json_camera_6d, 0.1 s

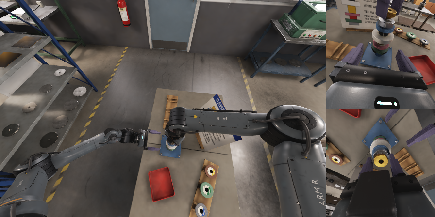R 57 186 643, 0 49 87, -74 -59 33, 50. L -34 212 710, 94 21 27, -6 87 -49, 94. Base. Camera 861, 0 -49 -87
{"right": {"position": [0.057, 0.186, 0.643], "rotation": [-0.672, 0.644, -0.364, -0.740, -0.588, 0.327], "gripper": 0.050}, "left": {"position": [-0.034, 0.212, 0.710], "rotation": [0.342, -0.441, -0.829, -0.057, 0.871, -0.487], "gripper": 0.094}, "base": [0.000, 0.000, 0.000]}

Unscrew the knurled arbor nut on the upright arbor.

{"right": {"position": [0.057, 0.186, 0.643], "rotation": [-0.950, 0.271, -0.156, -0.313, -0.830, 0.462], "gripper": 0.050}, "left": {"position": [-0.034, 0.212, 0.710], "rotation": [0.342, -0.441, -0.829, -0.057, 0.871, -0.487], "gripper": 0.094}, "base": [0.000, 0.000, 0.000]}
